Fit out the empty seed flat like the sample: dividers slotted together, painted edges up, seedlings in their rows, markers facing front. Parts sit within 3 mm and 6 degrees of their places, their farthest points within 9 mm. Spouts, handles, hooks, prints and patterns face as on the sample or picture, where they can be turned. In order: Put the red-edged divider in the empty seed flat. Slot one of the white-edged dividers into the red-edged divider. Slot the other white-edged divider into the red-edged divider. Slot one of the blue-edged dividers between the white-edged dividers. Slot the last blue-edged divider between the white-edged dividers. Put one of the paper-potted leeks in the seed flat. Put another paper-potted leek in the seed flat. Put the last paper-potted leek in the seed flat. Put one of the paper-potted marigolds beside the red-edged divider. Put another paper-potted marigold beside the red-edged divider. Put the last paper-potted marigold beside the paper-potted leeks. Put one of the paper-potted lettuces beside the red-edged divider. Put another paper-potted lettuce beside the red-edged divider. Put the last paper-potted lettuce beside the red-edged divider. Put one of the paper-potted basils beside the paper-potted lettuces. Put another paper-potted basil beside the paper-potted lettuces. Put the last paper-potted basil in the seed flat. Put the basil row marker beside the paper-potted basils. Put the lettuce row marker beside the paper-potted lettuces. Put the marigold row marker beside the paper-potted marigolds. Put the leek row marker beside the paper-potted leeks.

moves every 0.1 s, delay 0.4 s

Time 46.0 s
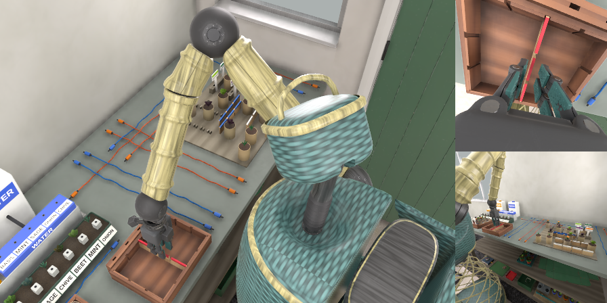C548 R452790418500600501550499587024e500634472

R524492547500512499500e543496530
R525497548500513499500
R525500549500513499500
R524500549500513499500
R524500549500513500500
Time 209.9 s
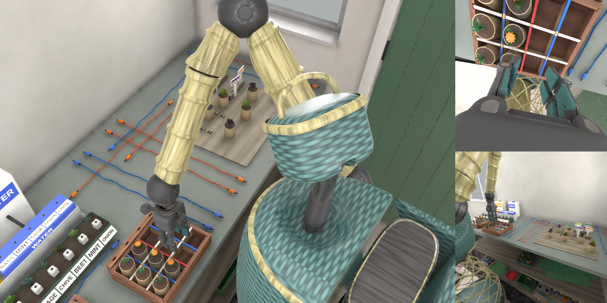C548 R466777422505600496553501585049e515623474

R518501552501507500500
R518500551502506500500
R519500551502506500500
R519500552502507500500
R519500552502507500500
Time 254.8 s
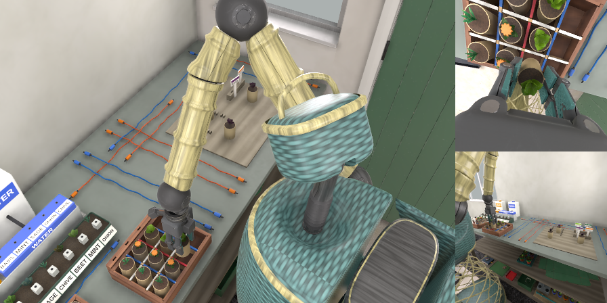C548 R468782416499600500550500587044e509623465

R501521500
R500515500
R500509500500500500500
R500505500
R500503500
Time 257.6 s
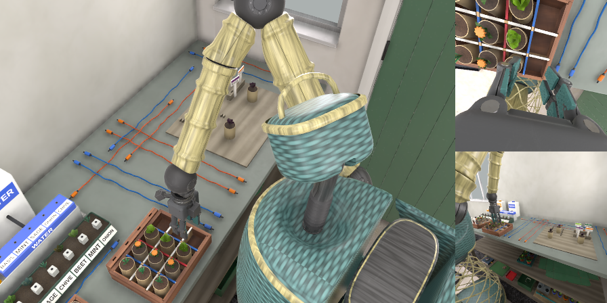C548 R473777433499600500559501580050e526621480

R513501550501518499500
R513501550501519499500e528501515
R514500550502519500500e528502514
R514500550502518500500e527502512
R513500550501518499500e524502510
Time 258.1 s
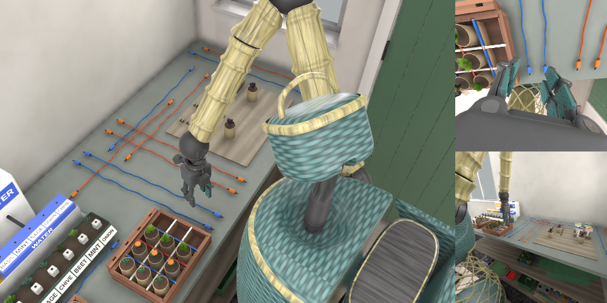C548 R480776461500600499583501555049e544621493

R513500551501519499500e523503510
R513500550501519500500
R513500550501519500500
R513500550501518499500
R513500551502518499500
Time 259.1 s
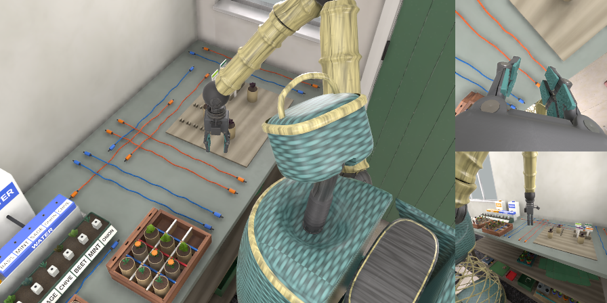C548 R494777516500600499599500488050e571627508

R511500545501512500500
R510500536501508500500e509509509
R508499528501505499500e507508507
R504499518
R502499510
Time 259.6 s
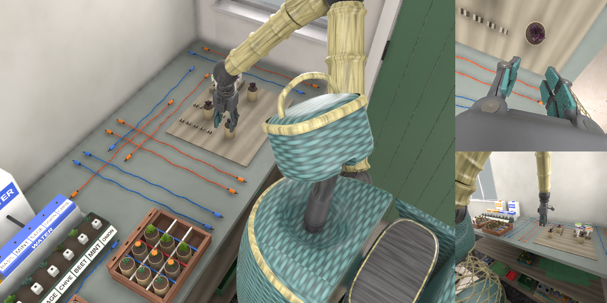C548 R501777543500600499591500458049e578632514

R501499504501500500500
hold
R500500500
hold
hold
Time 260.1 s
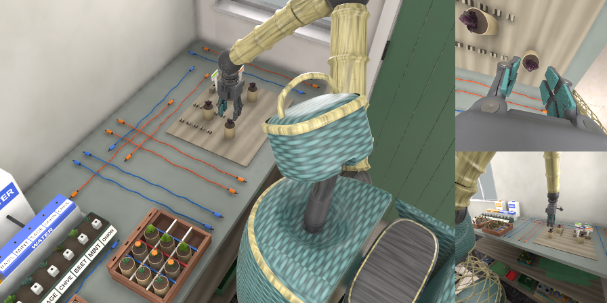C548 R504777555500600499588499452050e581635517

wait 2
R499502500500500500516
R499506500
R499512499
R499517499
R499523499
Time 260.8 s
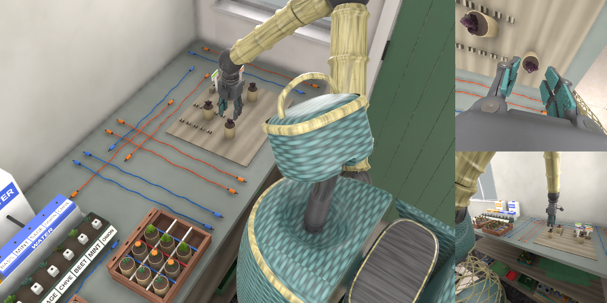C548 R504777555500600500588500452050e581636517

R499527499501500500500
R500525499
R500520499
R500512500
R500507500
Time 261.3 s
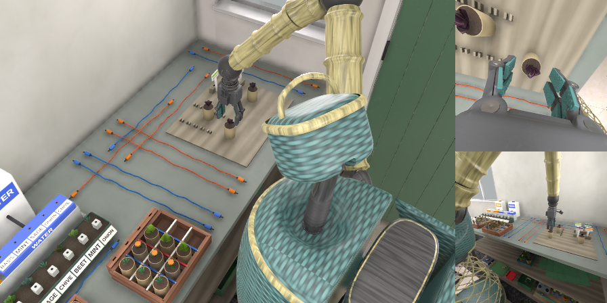C548 R504786555500600500588500452065e574640520

R500503499
R500501499
hold
hold
hold
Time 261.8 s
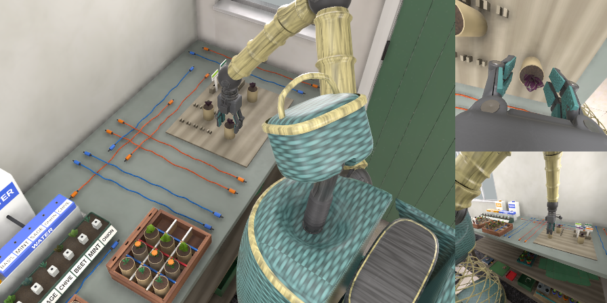C548 R504795555500600500588500452066e570643522

R500499499500500500477
hold
hold
R499500500
hold
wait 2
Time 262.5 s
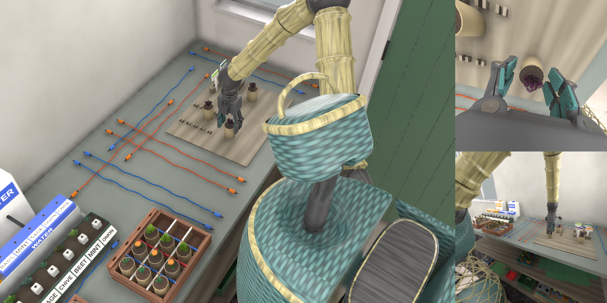C548 R504795555500600500588500452044e570643522

hold
R500496500
R500490500
R500481499
R499472497
R496462492
R492457485
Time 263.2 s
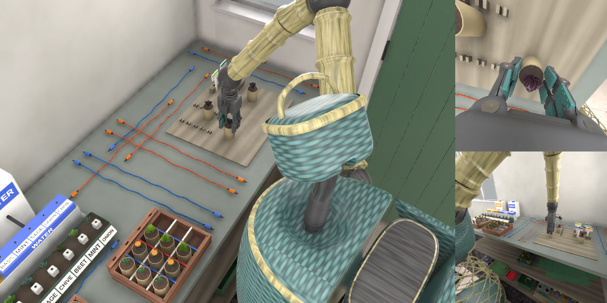C548 R504794555500600500588500452044e571642522

R487459474
R482465465e501478478
R478475457
R476485453
R474493451
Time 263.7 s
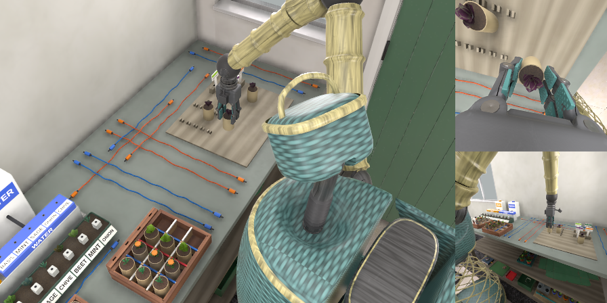C548 R502775550500600501588501452044e578631512

R474497451
R475499450
R474499450
R474500450
R474500450
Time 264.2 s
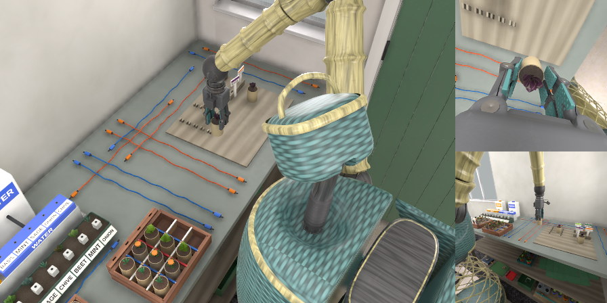C548 R490765526500600501588500452044e567621500

R474500451499501501500
R475500450
R474500450
R474500451
R474500451
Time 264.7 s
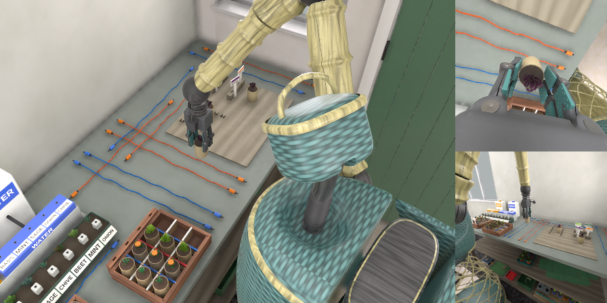C548 R476765498500600501587500452044e550615486

R474501450
R474504450
R475508451
R476515455
R479521462
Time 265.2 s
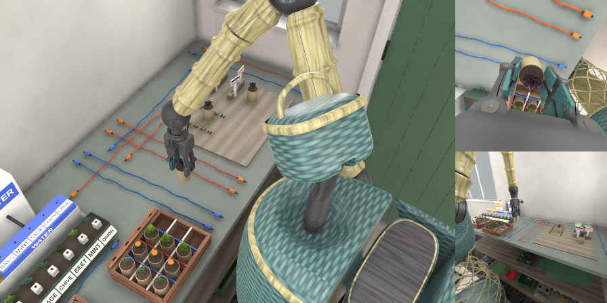C548 R463765470500600501587500451044e534612470

R486525474
R493526486
R497520494
R499512498
R499505500
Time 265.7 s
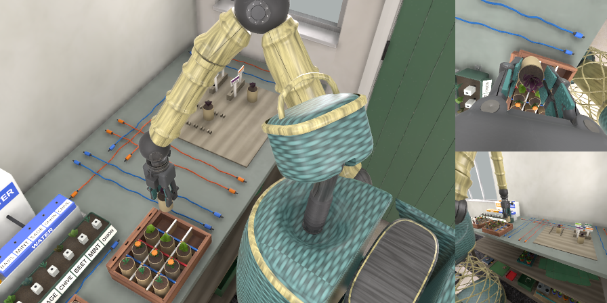C548 R451773447500600501587500451044e515616456

R500502500
hold
hold
hold
R499502499
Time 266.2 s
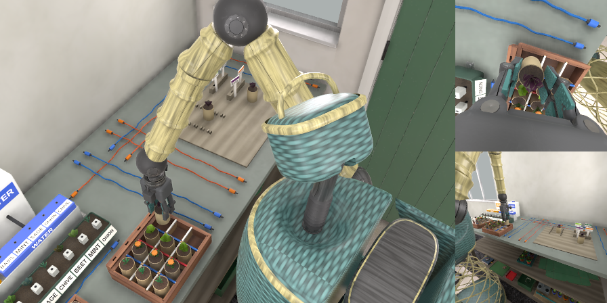C548 R450781444500600500587500451044e509619455

R499506499
R498513499
R498518499
R499521500
R500521500
R500517500
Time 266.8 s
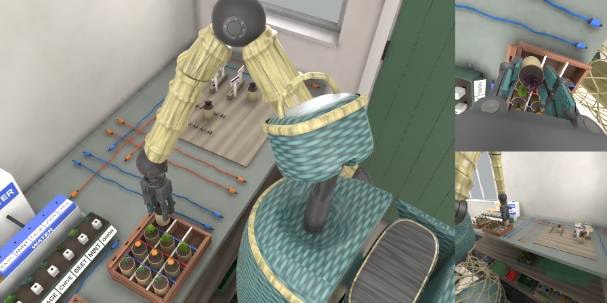C548 R450783444500600500587500451044e506621455

R500511499
R500506500
R500504500
hold
R500501500
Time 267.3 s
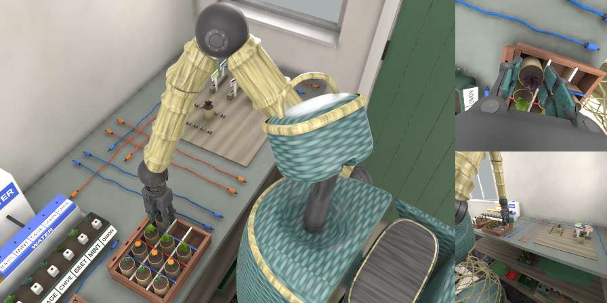C548 R449793444500600500587500451044e498627453

hold
hold
R500501500500500500505
hold
hold
hold
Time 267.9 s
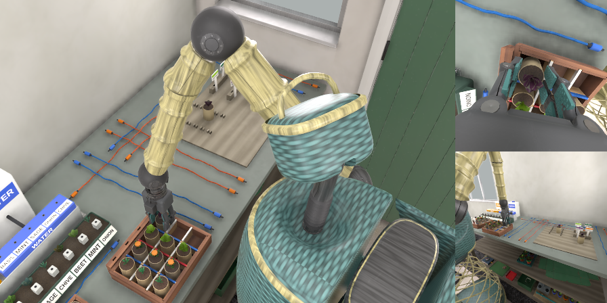C548 R449795444499600500587500451044e497628453

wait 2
R500497500
R500493500
R501488500
R500482500
R500474502
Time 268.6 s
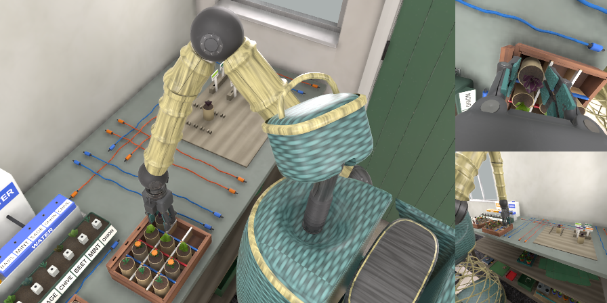C548 R449795444500600500587500451049e497628453

R502468507
R506470521
R510480538500498500500
R512489549499497500500
R513495551499496499500
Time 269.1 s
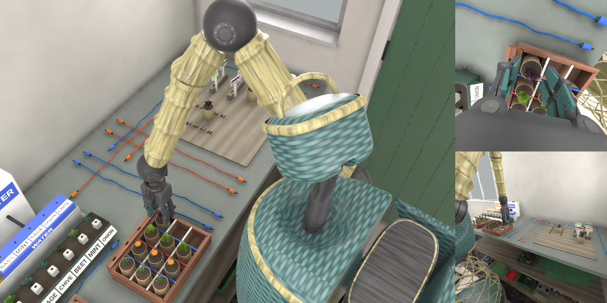C548 R449783445499600500587501451049e507621456

R514498552500496499500
R514499552501496500500
R514500552501495500500
R513501552501495500500
R513501553501496500500
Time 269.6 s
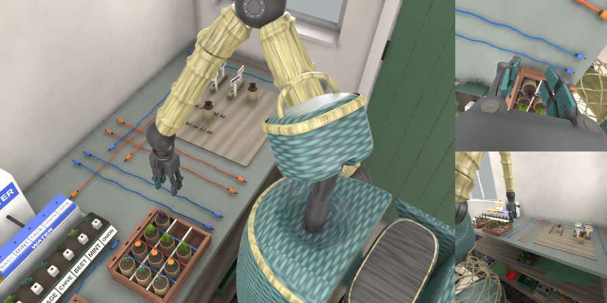C548 R456776471500600499590500456049e523620477

R513500552501496500500
R513500552501496499500
R514501552500495499500
R513501553500495500500
R513500553501496500500
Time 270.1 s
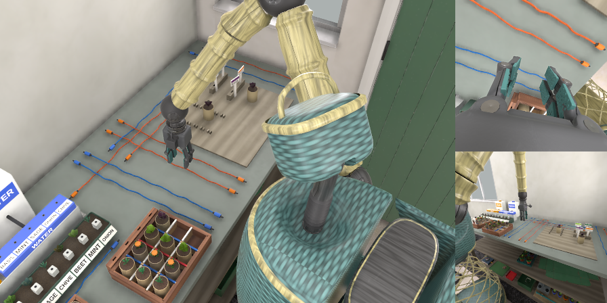C548 R462776500499600499593500464049e538625496

R513499552501496500500
R513500551501496500500
R513501552501496500500
R513500553501495500500
R513500552501495500500
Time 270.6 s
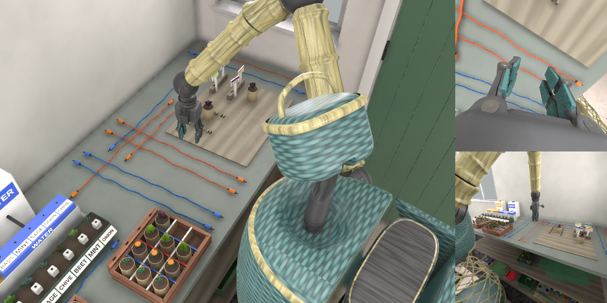C548 R470777529500600499596500472049e552634512

R513500552501496500500
R512500549501496500500
R512500547501497500500
R510500541500498500500
R508500533e507515511
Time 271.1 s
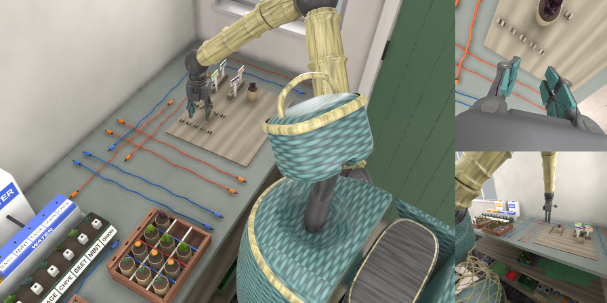C548 R477777559500600499598500480049e564645524

R505499523501499500500e505510507
R503499514e502506504
R502499507e500502501
hold
R499499500
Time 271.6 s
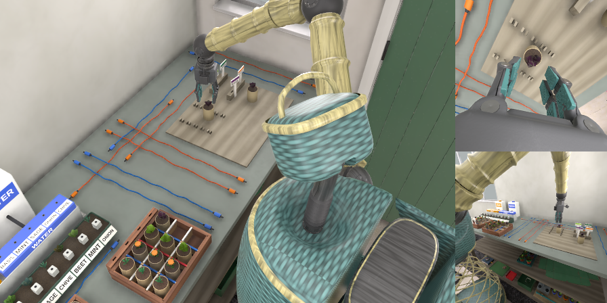C548 R482777580500600499599500484049e569654530

hold
hold
hold
hold
R500499499
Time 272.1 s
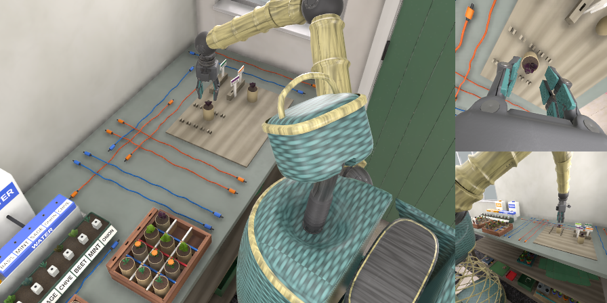C548 R482777582500600499599500485049e569654531

hold
R500499499
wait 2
R499504498500500499517
R498509498
R498518499501500500500
R499526499
R500530499
R500528499
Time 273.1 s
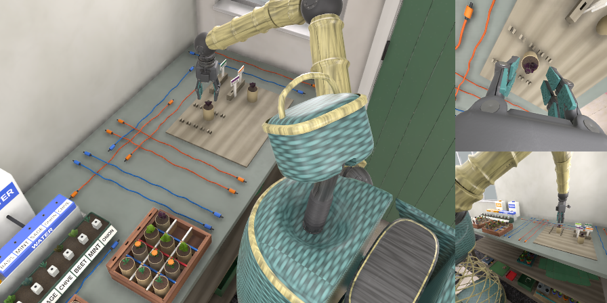C548 R482779581501600499599499485067e567655531

R500520499
R500510499
R500504499
R500502499
hold
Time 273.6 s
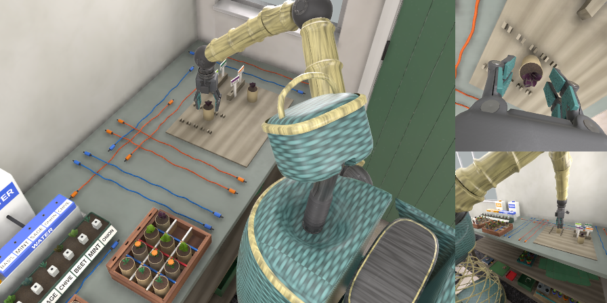C548 R482793582500600500599500485066e562661534

hold
hold
R499499499500500500476
hold
hold
hold
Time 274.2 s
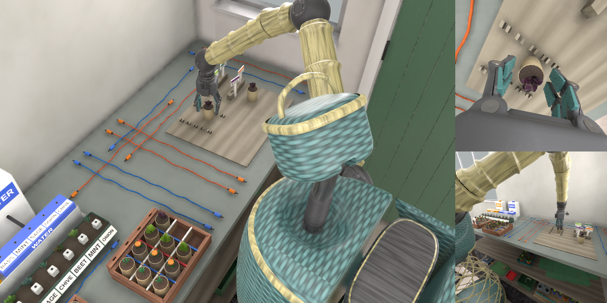C548 R482795581500600500599500485066e562661534

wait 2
R500495500
R500489500
R500480499e509493497
R500472497500499500500
R499464492500497500500
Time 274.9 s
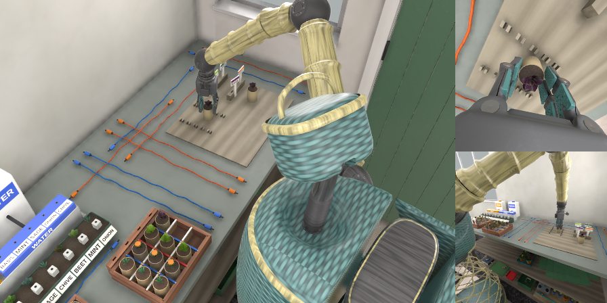C548 R481794581500600500599500485044e562661534

R497458484500494500500
R495458472500490500500
R494464461500488500500
R493474453500486499500
R492484448499485499500
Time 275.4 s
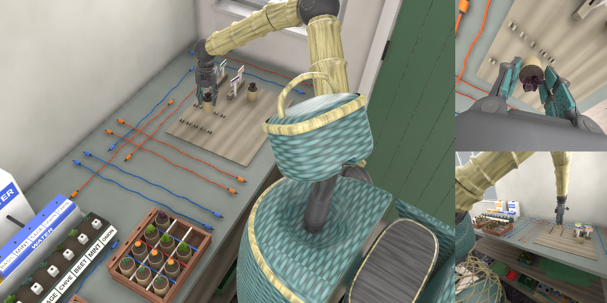C548 R481778578500600500599500490044e568653530

R491493446499486500500e503487490
R491497445499486500500e500489492
R492499445499485500500e496490491
R491499445499485500500e494490491
R491500444499486500500e492490491
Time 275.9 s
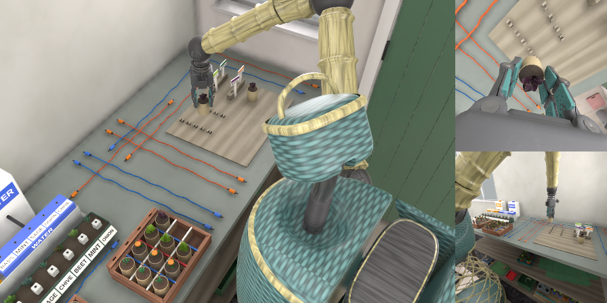C548 R478766555500600501599500513044e572643523

R492500444499486500500e490491491
R492500445499486500500e488492491
R491500446499486500500e486492490
R491500445499485500500e484492490
R491500444499485500500e482492490
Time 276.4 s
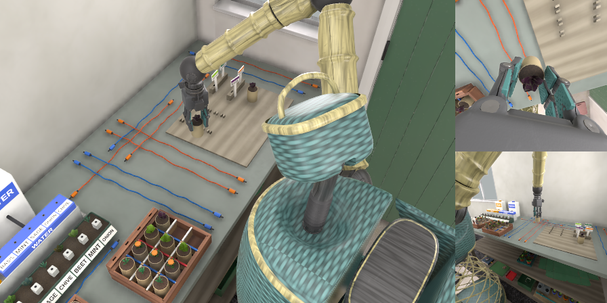C548 R474765522500600500591500542044e569635516

R492499444500486500500e480492489
R492500446499486500500e479493488
R491500445499486500500e477494487
R491500445499486500500e475495487
R491500445499486500500
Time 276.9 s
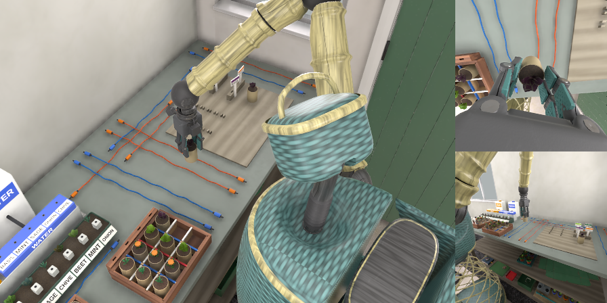C548 R470765492500600501576499565044e559629509

R491501445499486501500
R491504445499488501500
R491508446499492500500
R492515451499496500500
R493522458
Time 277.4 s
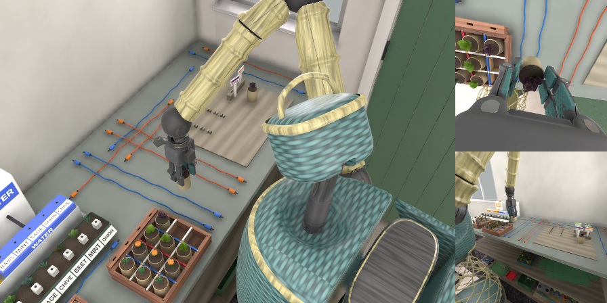C548 R466765462500600501556499583044e544625499

R495525471
R498525485499500500500
R499520494
R500512499
R500505500
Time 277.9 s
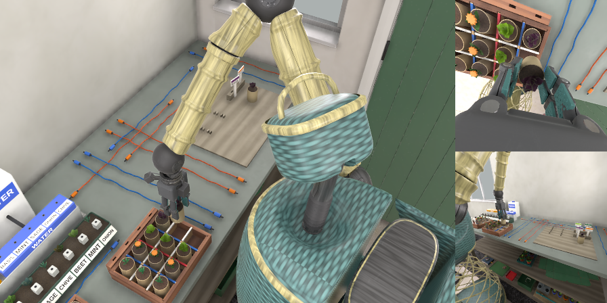C548 R463775438500600501549499587044e523624483

R500502499
hold
hold
hold
hold
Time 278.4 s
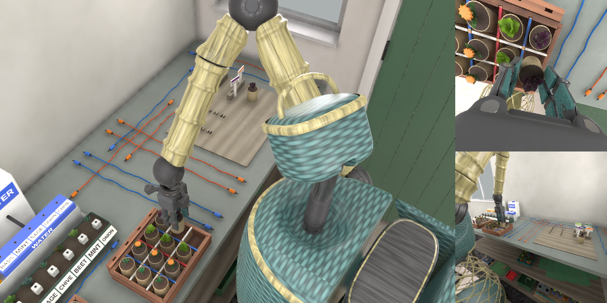C548 R463781436500600500549500587044e517626481

hold
hold
R500500501
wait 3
R501503500
R501506501
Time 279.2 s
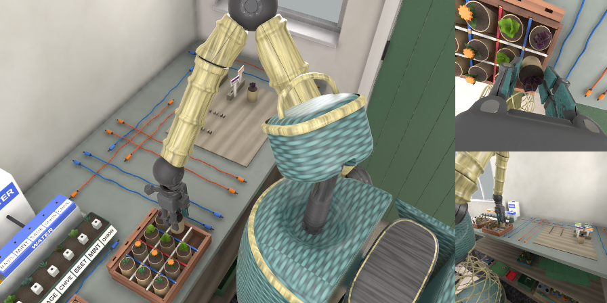C548 R463781436500600500549500587044e517626481

R501512501
R501517500
R501521500
R500521500
R500516500
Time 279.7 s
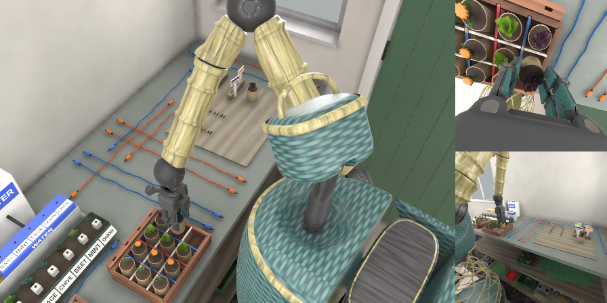C548 R463784437500600500549500587044e515627480

R500511499
R500507500
R500504500
R500502500
hold
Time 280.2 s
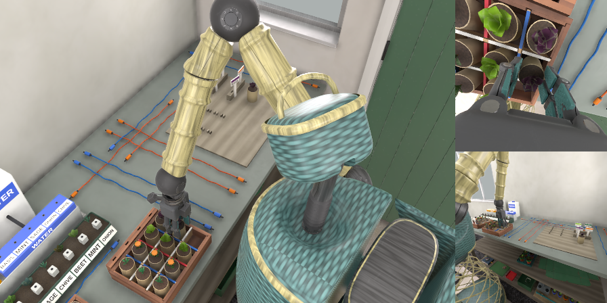C548 R463794437500600500549500587044e506631475

hold
R500500499500500500505
hold
hold
hold
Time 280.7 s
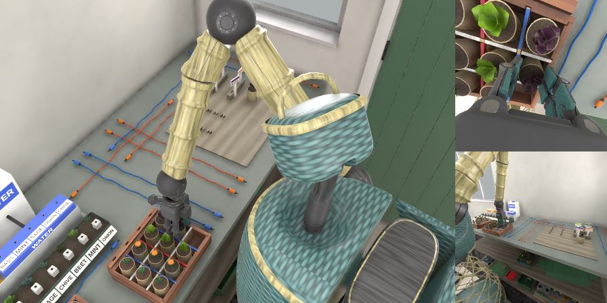C548 R463795437500600500549500587044e504631474

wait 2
R500499500
R500496500
R500491500
R500485500
R500479501
R502472504
